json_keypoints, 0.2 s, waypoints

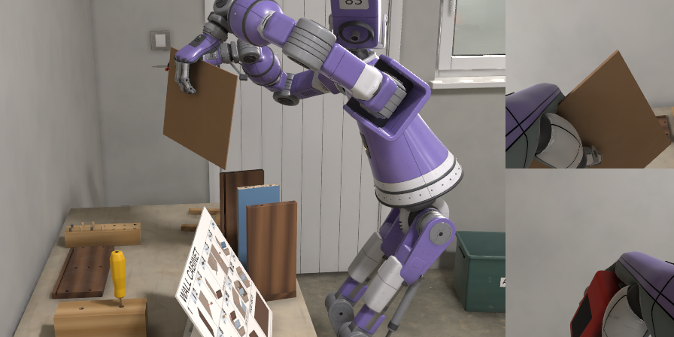R 557 -324 453, 67 -65 -34, 73 66 16, 33, tips -2 21 121, 24 65 124, 5 74 126, -15 67 122. L 542 138 476, 6 -11 -99, -88 -48 0, 0, tips 16 -42 124, 21 -54 125, 4 -52 124, -12 -50 121. Base. Camera 552 1870 791, -9 -95 -29, -99 10 -1
{"right": {"points": [476.4, -245.5, 493.8, 537.8, -341.7, 448.2, 576.5, -306.5, 456.9], "thumb": [-2.1, 21.3, 121.4], "index": [24.0, 64.8, 124.3], "middle": [4.6, 73.8, 126.1], "ring": [-14.5, 67.0, 122.1]}, "left": {"points": [534.2, 151.4, 594.9, 533.1, 133.2, 475.9, 550.7, 142.7, 476.0], "thumb": [15.7, -41.5, 124.0], "index": [20.6, -53.7, 125.4], "middle": [4.2, -52.1, 124.3], "ring": [-12.3, -49.8, 120.8]}, "base": [0.0, 0.0, 0.000]}

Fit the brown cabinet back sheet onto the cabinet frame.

{"right": {"points": [475.8, -245.1, 494.6, 542.7, -336.4, 450.3, 570.3, -311.3, 456.5], "thumb": [10.3, 69.5, 101.0], "index": [20.5, 42.7, 115.2], "middle": [4.2, 53.8, 118.3], "ring": [-12.7, 62.2, 121.1]}, "left": {"points": [506.8, 171.8, 588.5, 499.0, 160.2, 468.9, 517.8, 167.1, 468.7], "thumb": [17.7, -80.7, 100.4], "index": [18.8, -28.2, 111.3], "middle": [5.0, -42.3, 118.9], "ring": [-11.2, -46.7, 119.5]}, "base": [0.0, 0.1, 0.000]}
